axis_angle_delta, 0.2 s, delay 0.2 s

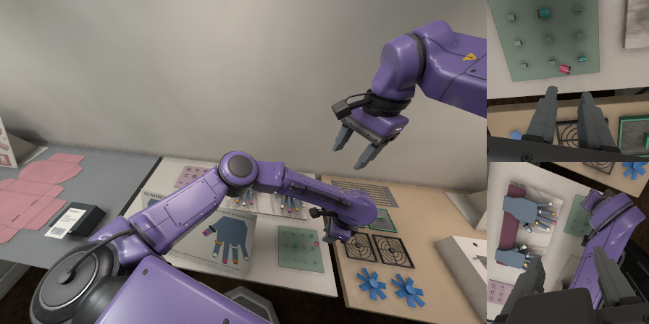R 497 -96 423, 0 0 -100, -71 -71 0, 60. L 437 -164 101, 0 0 -100, 100 -2 0, 26. Base. Camera 123 32 706, 63 27 -73, 40 -92 0

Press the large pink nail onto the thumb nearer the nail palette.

right position: 0.0 0.0 0.0
left position: -0.7 0.0 -6.2; rotation: 0.23 -0.33 0.92 1.3; gripper: 2.4
base: 0.0 0.0 0.0
